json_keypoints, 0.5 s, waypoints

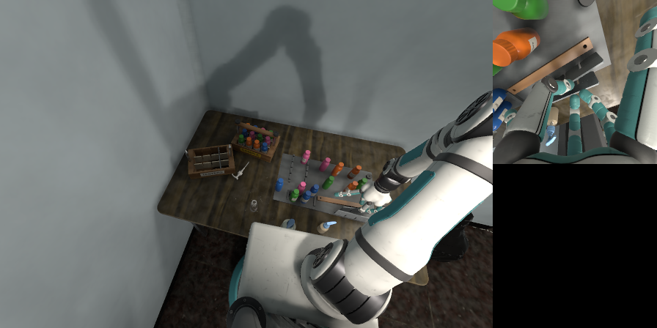R 394 -236 93, -14 -1 -99, -99 -9 14, 15, tips 0 -15 147, 113 -36 129, 9 12 146, -9 12 147, -111 -36 131. Base. Camera 9 199 923, 51 10 -86, 20 -98 0
{"arm": {"points": [411.2, -234.3, 211.7, 411.7, -234.2, 90.5, 377.1, -237.3, 95.4], "thumb": [0.0, -15.5, 146.7], "index": [113.0, -36.3, 129.0], "middle": [9.3, 12.5, 146.5], "ring": [-9.4, 12.3, 146.6], "little": [-111.1, -35.9, 130.9]}, "base": [0.0, 0.0, 0.000]}

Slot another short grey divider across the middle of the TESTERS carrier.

{"arm": {"points": [410.9, -233.9, 178.3, 411.3, -233.7, 57.0, 376.8, -236.8, 61.9], "thumb": [0.0, -15.4, 147.0], "index": [112.2, -37.0, 129.7], "middle": [9.3, 12.3, 146.5], "ring": [-9.4, 12.2, 146.6], "little": [-113.6, -36.6, 128.4]}, "base": [0.0, -0.1, 0.000]}
